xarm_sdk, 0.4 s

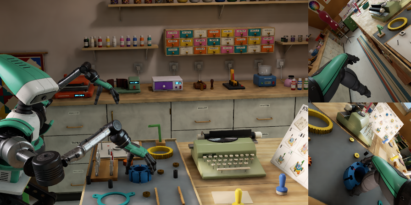R 571 -179 47, 1 1 -100, 100 2 1, 90, tips 15 -4 125, 21 101 125, 4 100 126, -13 96 122, -28 97 106. L 417 431 200, 0 0 -100, -100 0 0, 96, tips 15 12 123, 21 -106 124, 4 -106 125, -13 -107 122, -28 -104 102. Base. Camera 527 -1713 701, 7 97 -23, 100 -8 -2
right.set_servo_cartesian([571.2, -179.4, 47.1, 179.6, -0.3, 91.1])
right.set_gripper_position(795)
right.move_thumb(14.8, -4.2, 125.1)
right.move_index(21.1, 101.2, 125.4)
right.move_middle(3.7, 99.9, 125.8)
right.move_ring(-12.6, 96.2, 121.7)
right.move_little(-28.2, 96.5, 106.2)
left.set_servo_cartesian([417.4, 431.1, 200.4, 180.0, -0.1, -90.0])
left.set_gripper_position(850)
left.move_thumb(15.1, 12.0, 123.1)
left.move_index(21.1, -105.7, 124.2)
left.move_middle(4.0, -106.2, 125.3)
left.move_ring(-12.5, -106.9, 121.6)
left.move_little(-28.1, -104.4, 102.2)
base.move(0.0, 0.0, 0.0)

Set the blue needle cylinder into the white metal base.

right.set_servo_cartesian([571.7, -179.4, 53.0, 179.6, -0.4, 91.1])
right.set_gripper_position(653)
right.move_thumb(15.9, 24.0, 126.3)
right.move_index(20.1, 84.2, 128.2)
right.move_middle(4.2, 91.6, 125.7)
right.move_ring(-12.5, 96.2, 121.7)
right.move_little(-28.2, 96.6, 106.2)
left.set_servo_cartesian([417.9, 431.1, 200.2, 180.0, -0.1, -90.0])
base.move(0.0, 0.1, 0.0)
